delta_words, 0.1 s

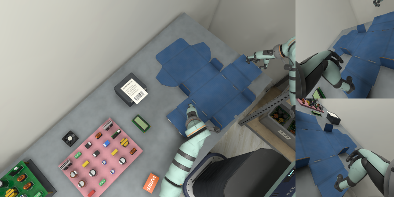R 508 984 516, -8 98 -16, -91 0 42, 30, tips 13 10 91, 13 69 92, 5 37 62. L 197 985 262, 17 98 4, 23 0 -97, 30, tips 12 -10 91, 13 -69 92, 6 -36 62. Base. Camera 1096, 0 94 33, 100 0 0

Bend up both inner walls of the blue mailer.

R right 26 down 23 away 19 tipnear 4 cw 7 tipleft 1 open 1t500500500i500500500m500500500 L left 26 down 23 near 21 ccw 7 tipright 4t500500500i500500500m500500500 B500500500
